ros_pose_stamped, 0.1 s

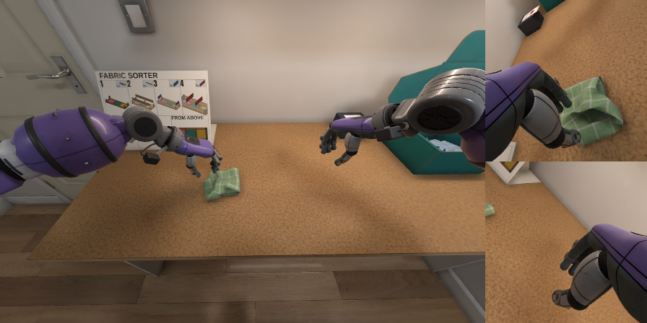R 503 -241 163, 1 1 -100, 94 35 1, 32, tips 15 23 124, 21 70 125, 4 70 125, -13 71 121. L 521 115 74, 1 -1 -100, -39 92 -2, 36, tips 15 -21 125, 21 -72 125, 4 -72 125, -13 -73 122. Base. Head 0 46. Camera 186 0 464, 70 0 -72, 0 -100 0
right_pose: {position: {x: 0.5025, y: -0.2412, z: 0.1628}, orientation: {x: 0.572, y: 0.820, z: 0.006, w: 0.004}}
right_gripper: {position: 0.0320}
right_thumb: {thumb_x: 0.0148, thumb_y: 0.0230, thumb_z: 0.1243}
right_index: {index_x: 0.0209, index_y: 0.0699, index_z: 0.1250}
right_middle: {middle_x: 0.0039, middle_y: 0.0701, middle_z: 0.1253}
right_ring: {ring_x: -0.0127, ring_y: 0.0706, ring_z: 0.1214}
left_pose: {position: {x: 0.5206, y: 0.1154, z: 0.0742}, orientation: {x: -0.199, y: 0.980, z: -0.007, w: 0.002}}
left_gripper: {position: 0.0364}
left_thumb: {thumb_x: 0.0147, thumb_y: -0.0210, thumb_z: 0.1247}
left_index: {index_x: 0.0208, index_y: -0.0723, index_z: 0.1254}
left_middle: {middle_x: 0.0038, middle_y: -0.0724, middle_z: 0.1252}
left_ring: {ring_x: -0.0127, ring_y: -0.0733, ring_z: 0.1217}
base: {forward: 0.0000, left: 0.0000, turn_left: 0.000}
head: {pan: 0.000, tilt: 0.801}

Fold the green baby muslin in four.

right_pose: {position: {x: 0.5027, y: -0.2410, z: 0.1626}, orientation: {x: 0.572, y: 0.820, z: 0.006, w: 0.004}}
right_thumb: {thumb_x: 0.0149, thumb_y: 0.0229, thumb_z: 0.1243}
right_index: {index_x: 0.0210, index_y: 0.0699, index_z: 0.1250}
right_middle: {middle_x: 0.0039, middle_y: 0.0700, middle_z: 0.1253}
right_ring: {ring_x: -0.0127, ring_y: 0.0713, ring_z: 0.1213}
left_pose: {position: {x: 0.5185, y: 0.1134, z: 0.0742}, orientation: {x: -0.126, y: 0.992, z: -0.008, w: 0.001}}
left_gripper: {position: 0.0360}
left_thumb: {thumb_x: 0.0145, thumb_y: -0.0211, thumb_z: 0.1247}
left_index: {index_x: 0.0208, index_y: -0.0719, index_z: 0.1254}
left_middle: {middle_x: 0.0038, middle_y: -0.0723, middle_z: 0.1252}
left_ring: {ring_x: -0.0127, ring_y: -0.0732, ring_z: 0.1216}
head: {pan: 0.000, tilt: 0.804}
